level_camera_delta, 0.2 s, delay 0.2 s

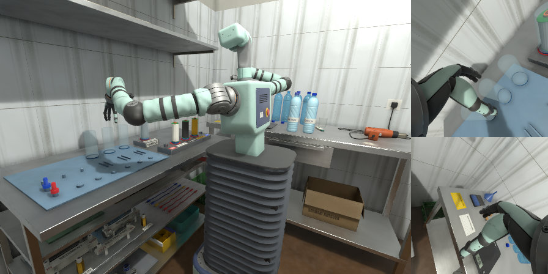R 245 79 1520, 0 100 1, 2 -1 100, 81, tips 13 -10 103, 18 89 104, 3 90 105. L -485 199 1018, 1 100 0, 78 0 -62, 72, tips 13 3 104, 20 -81 105, 5 -82 105. Base. Camera 393, 1 26 97, 100 -3 0

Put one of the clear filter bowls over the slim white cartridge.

R500500500 L427511443500488500500t500500500i500500500m500500500 B500500500
